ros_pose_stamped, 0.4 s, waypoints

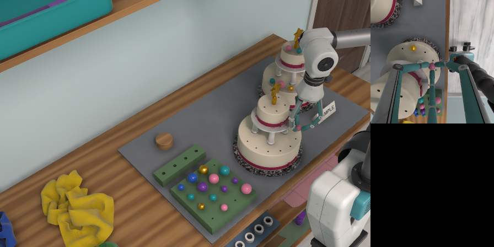R 331 -233 165, 6 2 -100, -83 55 -3, 16, tips 0 -15 199, 12 7 199, -12 7 200. Camera -177 645 1158, 56 -44 -71, -65 -76 -4
pose: {position: {x: 0.3306, y: -0.2331, z: 0.1652}, orientation: {x: -0.472, y: 0.881, z: -0.003, w: 0.031}}
gripper: {position: 0.0158}
thumb: {thumb_x: 0.0000, thumb_y: -0.0151, thumb_z: 0.1990}
index: {index_x: 0.0121, index_y: 0.0068, index_z: 0.1994}
middle: {middle_x: -0.0121, middle_y: 0.0069, middle_z: 0.1995}

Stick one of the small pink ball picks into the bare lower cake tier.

pose: {position: {x: 0.3300, y: -0.2331, z: 0.1505}, orientation: {x: -0.472, y: 0.881, z: -0.002, w: 0.031}}
gripper: {position: 0.0010}
thumb: {thumb_x: 0.0000, thumb_y: -0.0113, thumb_z: 0.1978}
index: {index_x: 0.0067, index_y: 0.0042, index_z: 0.1973}
middle: {middle_x: -0.0068, middle_y: 0.0033, middle_z: 0.1974}
